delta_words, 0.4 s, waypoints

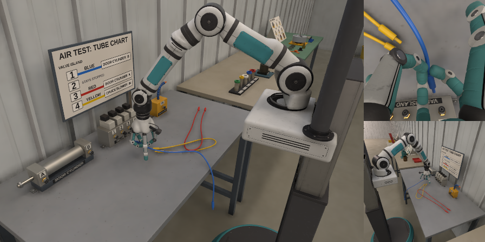R -150 718 1047, 0 100 0, -99 0 12, 2, tips 0 -4 133, 89 -29 145, 11 11 133, -7 3 134, -94 -31 144. Base. Camera 771, 1 49 87, 100 -3 0

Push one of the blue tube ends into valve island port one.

R left 51 down 15 away 22 tipnear 1 cw 1 tipleft 4 close 2t500509492i499500500m493494493r509494493l495498496
